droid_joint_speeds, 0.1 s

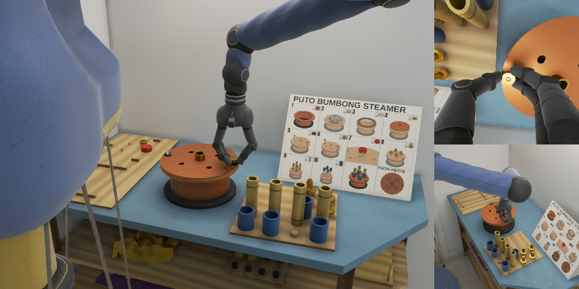R joints 81 62 -110 118 -67 -17 61, 562 -390 134, -1 -1 -100, 14 99 -1, 15, tips 0 -19 176, 15 15 177, -15 22 178. Torso joints 903. Base. Camera -616 -450 696, 91 9 -40, 10 -100 0

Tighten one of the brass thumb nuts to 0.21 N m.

[-0.02, 0.01, 0.01, 0.01, 0.00, -0.06, 0.16, 1.00, 0.000, 0.000, 0.000, 0.000, 0.013, 0.009, 0.000, -0.024, -0.018, 0.002, 0.000, 0.000, 0.00]
